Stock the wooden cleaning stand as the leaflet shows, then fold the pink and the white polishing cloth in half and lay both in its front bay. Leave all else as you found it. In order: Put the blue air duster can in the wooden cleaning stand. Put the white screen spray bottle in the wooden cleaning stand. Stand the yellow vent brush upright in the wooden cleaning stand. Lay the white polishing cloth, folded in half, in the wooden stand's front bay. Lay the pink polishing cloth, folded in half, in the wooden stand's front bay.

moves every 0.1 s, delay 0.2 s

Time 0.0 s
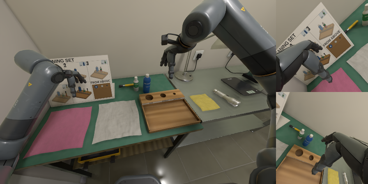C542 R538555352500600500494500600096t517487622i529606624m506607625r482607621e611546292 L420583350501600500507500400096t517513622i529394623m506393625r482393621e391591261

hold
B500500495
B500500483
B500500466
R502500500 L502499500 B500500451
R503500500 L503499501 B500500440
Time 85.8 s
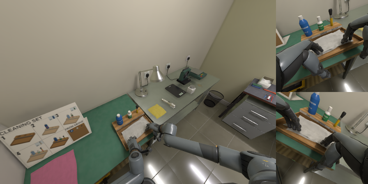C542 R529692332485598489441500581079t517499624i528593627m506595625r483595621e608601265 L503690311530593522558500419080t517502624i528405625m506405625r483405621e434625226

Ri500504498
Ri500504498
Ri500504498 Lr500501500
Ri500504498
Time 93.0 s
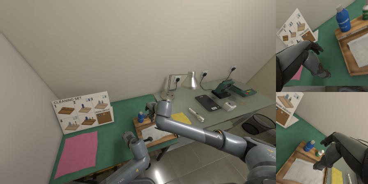C542 R523637342500600500476500597079t517499624i528593627m506595625r483595621e610594271 L491673311500600500559500419080t517502624i528405625m506405625r483405621e439626233

Ri500504498 B500500581
Ri500504498 B500500582
Ri500504498 B500500581
Ri500504498 B500500579
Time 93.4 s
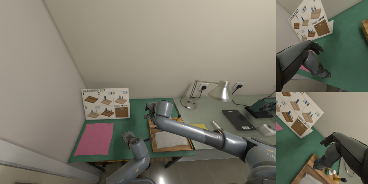C542 R523637342500600500476500597078t517499624i528593627m506595625r483595621e610594271 L491673311500600500559500419080t517502624i528405625m506405625r483405621e439626233

Ri500504498 B500500576
Ri500504498 B500500573
Ri500505498 B500500567
Ri501505498 B500500561
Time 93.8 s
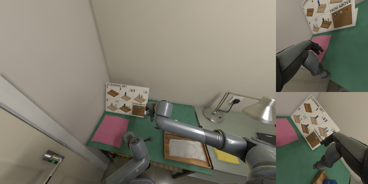C542 R523637342500600500476500597078t517499624i528593627m506595625r483595621e610594271 L491673311500600500559500419080t517502624i528405625m506405625r483405621e439626232

Ri501505498 B500500556
Ri500504498 B500500549
Ri500504498 B500500541
Ri500504498 L501500500 B500500532
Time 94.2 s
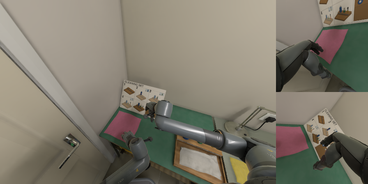C542 R523637342500600500476500597079t517499624i528593627m506595625r483595621e609594272 L491673311500600500559500419080t517502624i528405625m506405625r483405621e439626232

R501500500i500504498 B500500524
Ri500504498 B500500515
R502500500i500504498 L501500500 B500500507
Ri500504498
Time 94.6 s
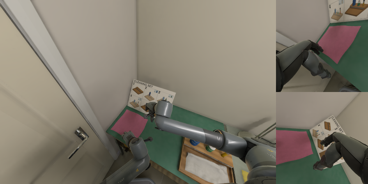C542 R523637342500600500476500597078t517499624i528593627m506595625r483595621e609594273 L491673311500600500559500419080t517502624i528405625m506405625r483405621e439626231

Ri500504498
Ri500504498
Ri500504498
Ri500504498
Ri500504498
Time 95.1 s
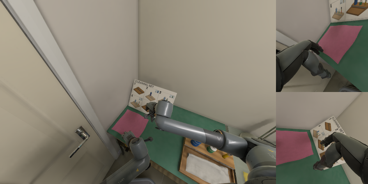C542 R523637342500600500476500597078t517499624i528593627m506595625r483595621e608594274 L491673311500600500559500419080t517502624i528405625m506405625r483405621e438626231

Ri501505498
Ri501505498
Ri501505498
Ri500504498
R497505504500497500500i500504498 L496502505500498500500
R492513509500494500500i500504498 L492505510500495500500
R487522516500490500500i500504498 L487508518500492500500
R483529522500486500500i500504498 L483510524500489500500
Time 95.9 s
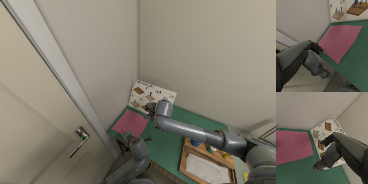C542 R523637343500600500475500597079t517499624i528593627m506595625r483595621e608594274 L491673311500600500559500419080t517502624i528405625m506405625r483405621e439626231

R480532525500483500500i500504498 L479512528500487500500e501499523
R479534525500482500500i500504498 L476514531500486500500e497497529
R479534526501482501500i500504498 L475514533500486500500e499496530
R479535526501483501500i500504498 L475515532500486500500e499495532
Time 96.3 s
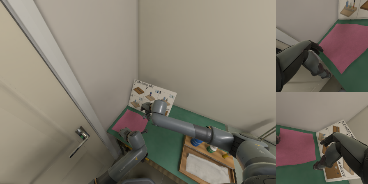C542 R516649352500600499455501590078t517499624i528593627m506595625r483595621e602596280 L484678322500600500572500430080t517502624i528405625m506405625r483405621e440626238

R479537527501484500500i500504498 L480518526501488500500e501495526
R477538528501484500500i500504498 L486521518501492500500
R476539528500483501500i500505498 L492520510500496500500
R477539528500482501500i501505498 L497517503
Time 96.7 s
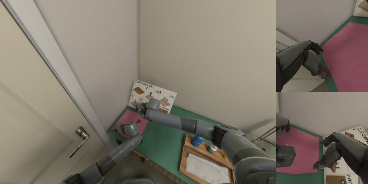C542 R507665363500600500434501575078t517499624i528593627m506595625r483595621e590596290 L473685335500600500584500446080t517502624i528405625m506405625r483405621e440624250

R482535524501485500500i501505498 L499510500
R486531519502489500500i500504498
R491527512501493500500i500504498
R496522506501497500500i500504498
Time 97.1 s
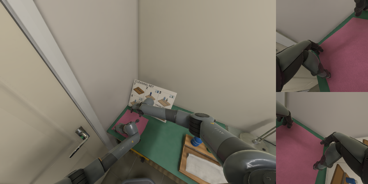C542 R497682374500600499417501556079t517499624i528593627m506595625r483595621e568594301 L471693337500600499586500449080t517502624i528405625m506405625r483405621e442623253

R500515501i500504498
R501507500i500504498
R501502500i500504498
Ri500504498
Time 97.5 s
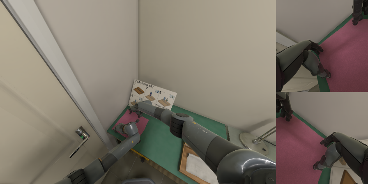C542 R495692377500600500414500550078t517499624i528593627m506595625r483595621e550595301 L471693338500600500586500449080t517502624i528405625m506405625r483405621e443623253

Ri500504498
R502503500i500504498 L502502500
R506507499501500500500i500504498 L505506501500500501500
R508510499502501500500i500504498 L508508502500501502500
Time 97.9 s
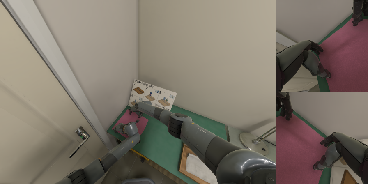C542 R494693377500600500414500551078t517499624i528593627m506595625r483595621e548595301 L471693337500600500586500449080t517502624i528405625m506405625r483405621e442623253

R509512499502501500500i500504498 L508509502500501502500
R506510499i501505498 L506507501
R502505498i500504498 L503506499
R502506498t500507501i501506499m500498500r500498500
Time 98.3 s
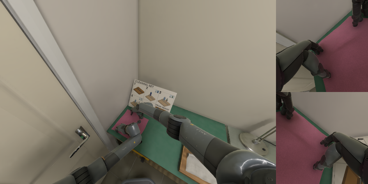C542 R497696377500600502414499551078t517499624i528593627m506595625r483595621e546596300 L474695338498600500586501448080t517502624i528405625m506405625r483405621e446623255

Rt501516501i500499500m500495500 Lt502501500
Rt502526500i500494501m500492500 Lt503502500
R501506499500500501500t501524500
Rt501521500r500498500
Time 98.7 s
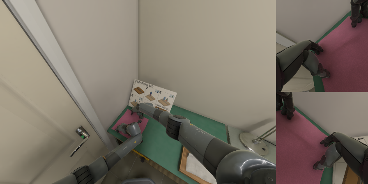C542 R498696378500600502414499551077t516500624i528594627m506593625r483594621e546596301 L475695339499600500586501448078t515500624i528405625m506405625r483405621e446623257

Rt501514499i500499499r500497500 Lt503503499m500500499
Rt501509500i500502499m500501500e488499496 Lt503504499
R500505500t501504500i501504498m500502500r500498500
R501504499t501503500i501504498r500497500 L500504501t503504500
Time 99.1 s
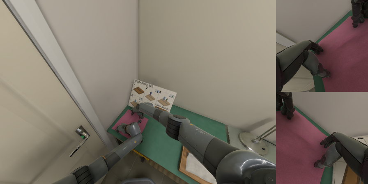C542 R498696378500600502414499551066t516506624i527590628m506587625r483592621e546596301 L475695339499600500586501448078t516499624i528405625m506405625r483405621e446623257

R501503499t501502500i501505498 Lt504504500m500500501
Rt501501500i501506498
Rt501499500i501506498
Ri501506498m500501500
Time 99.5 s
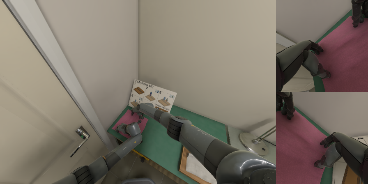C542 R498696377500600502414499551066t516506624i527590628m506588625r484588621e548597300 L475696339499600499586501448079t516501623i528406625m506405624r483405621e446623256

Rt501498500i501506498
R500502499i501506498 Lt504503500
Ri501506498 Lm500499500
Ri501505498
